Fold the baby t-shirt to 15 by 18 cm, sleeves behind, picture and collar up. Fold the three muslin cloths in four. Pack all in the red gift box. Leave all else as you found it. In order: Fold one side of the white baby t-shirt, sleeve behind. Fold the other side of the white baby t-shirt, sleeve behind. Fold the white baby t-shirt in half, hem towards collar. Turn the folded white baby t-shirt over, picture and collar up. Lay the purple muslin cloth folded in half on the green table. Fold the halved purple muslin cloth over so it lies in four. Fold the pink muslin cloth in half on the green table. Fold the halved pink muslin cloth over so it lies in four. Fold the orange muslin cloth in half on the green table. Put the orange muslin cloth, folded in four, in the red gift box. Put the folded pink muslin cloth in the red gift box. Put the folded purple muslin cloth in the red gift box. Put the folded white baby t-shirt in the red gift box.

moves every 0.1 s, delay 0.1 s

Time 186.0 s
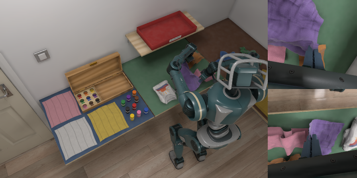C557 R638864507481598509425492435002e722808520 L609863555491598515450483585002e572796485

hold
R496501498501501499500 L497501499500501499500
R491502496502502497500 L495503498500503498500
R487504495503503495500 L492506497500504497500
R484506494503504494500 L491508496501504496500e483501494
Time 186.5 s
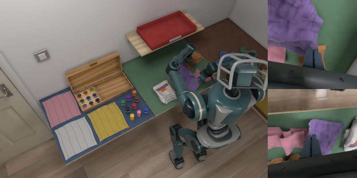C557 R635865506484598511423495436002e718809521 L608864554494599515452484586002e570797485

R483507493503504493500 L489509495501504495500
R484507493504504493500 L489509495501505495500
R484508493504504494500 L490510495500505495500
R484509494503503495500 L490510496500504495500
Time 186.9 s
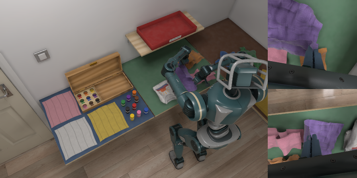C557 R628867503495598517420506441002e703810523 L603867552501599517456485589002e563798482

R485510494503503495500 L490510496500503495500
R485510494503502494500 L489511496500503495500
R485511495502502495500 L490512496500503494500
R486512495502502495500 L490512496500503494500
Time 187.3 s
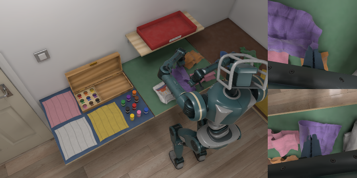C557 R621872500504598521419516444002e689812522 L599872551510598517460489591002e557802479

R486513495503503495500 L490512496500503495500
R486513495503503495500 L490512496499503495500
R486513495502502495500 L490513497499503494500
R487513495501502494500 L490513497499502494500
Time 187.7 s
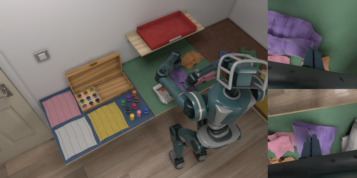C557 R615877498512596524418523448002e678815518 L594877549518597515463493592002e552806476

R487512494501502494500 L490513496499502495500
R487513494501502494500 L490512496499502495500
R487513494500503493500e476504486 L491513496499502494500
R487513495499503493500 L492513496499501494500
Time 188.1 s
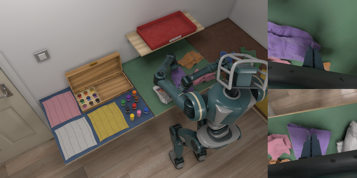C557 R610883496522594524419532451002e668818514 L590883548526596513465497594002e549811473

R490510496499502495500 L493511496499501496500
R493507497499501497500 L495507498499501497500
R497504499 L498503499
R499501500500500499500
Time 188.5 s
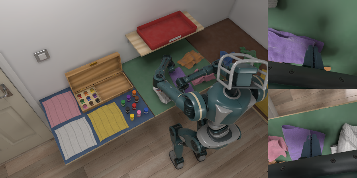C557 R606886494529593522420536452002e660820508 L587887547532594511466500594002e548815471

R500500500
L500500500
R500500500
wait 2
R500502500 L501502501
R499504500 L501504503
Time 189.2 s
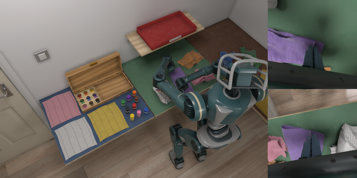C557 R606887494530593522420537452002e659820508 L587887546532594511466500594002e548815471

R499505499 L501505503
R499504499 L500505503
hold
hold
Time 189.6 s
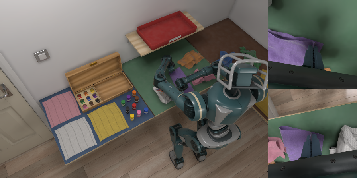C557 R605888494530593522420537452002e659821507 L587889548532594511466500594002e550816472

hold
R500500500500500500518 L500500500500500500524
hold
hold
